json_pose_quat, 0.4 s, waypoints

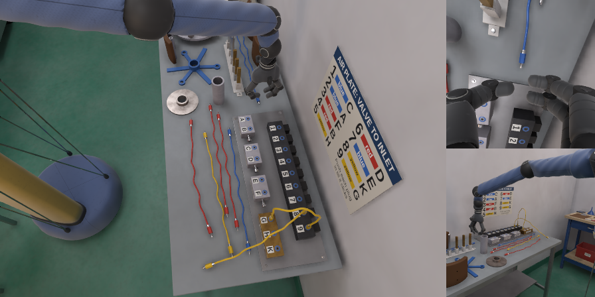R 395 -1082 82, 1 0 -100, 47 -88 1, 20, tips 0 -22 159, 15 21 160, -15 21 160. Base. Camera -386 -1089 1041, 46 11 -88, 20 -98 -1
{"arm": {"position": [0.395, -1.082, 0.082], "rotation": [0.002, 0.970, 0.244, 0.003], "gripper": 0.020, "thumb": [0.000, -0.022, 0.159], "index": [0.015, 0.021, 0.160], "middle": [-0.015, 0.021, 0.160]}, "base": [0.000, 0.000, 0.000]}

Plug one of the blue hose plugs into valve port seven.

{"arm": {"position": [0.396, -1.082, 0.047], "rotation": [0.001, 0.980, 0.198, -0.009]}, "base": [0.000, 0.000, 0.001]}
